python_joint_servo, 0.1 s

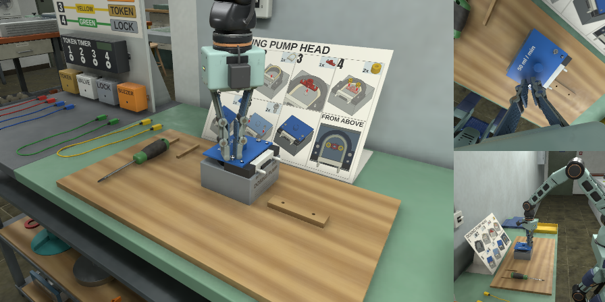R joints -7 36 -19 103 16 44 110, 520 -67 917, 0 0 -100, 76 -65 0, 9. Torso joints 376. Base. Camera 65 -375 1191, 73 51 -45, 57 -82 0
arm.servo_j([-0.114, 0.621, -0.324, 1.793, 0.271, 0.770, 1.927])
arm.gripper.move(0.009)
torso.move(0.376)
base.move(0.000, 0.000, 0.000)

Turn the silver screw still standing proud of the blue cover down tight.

arm.servo_j([-0.156, 0.632, -0.383, 1.798, 0.323, 0.765, 2.140])
arm.gripper.move(0.019)
torso.move(0.377)
